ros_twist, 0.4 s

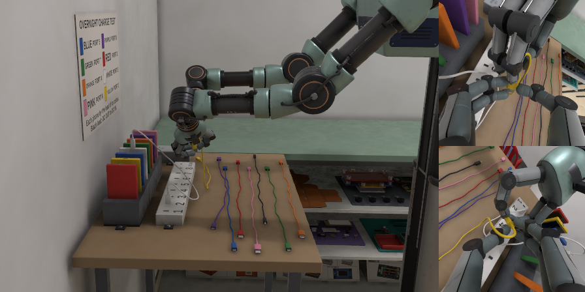R 600 -22 1023, -2 75 -66, 61 53 59, 4, tips 0 -11 146, 12 11 147, -12 10 147. L 586 -5 1002, -4 -71 -70, -90 -29 34, 10, tips 0 15 129, 12 -12 130, -12 -12 131. Base. Camera 420 1338 1398, 7 -96 -27, -100 -7 1

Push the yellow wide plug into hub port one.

right_twist: {linear: {x: -0.001, y: 0.004, z: -0.002}, angular: {x: 0.00, y: 0.00, z: 0.00}}
right_gripper: {position: 0.000}
right_thumb: {thumb_x: 0.000, thumb_y: -0.006, thumb_z: 0.001}
right_index: {index_x: 0.000, index_y: 0.011, index_z: 0.001}
right_middle: {middle_x: 0.000, middle_y: -0.020, middle_z: 0.001}
left_twist: {linear: {x: 0.000, y: 0.000, z: 0.000}, angular: {x: 0.00, y: 0.00, z: 0.00}}
left_gripper: {position: 0.000}
left_thumb: {thumb_x: 0.000, thumb_y: 0.000, thumb_z: 0.000}
left_index: {index_x: 0.000, index_y: 0.000, index_z: 0.000}
left_middle: {middle_x: 0.000, middle_y: 0.000, middle_z: 0.000}
cmd_vel: {linear: {x: 0.000, y: 0.000}, angular: {z: 0.000}}
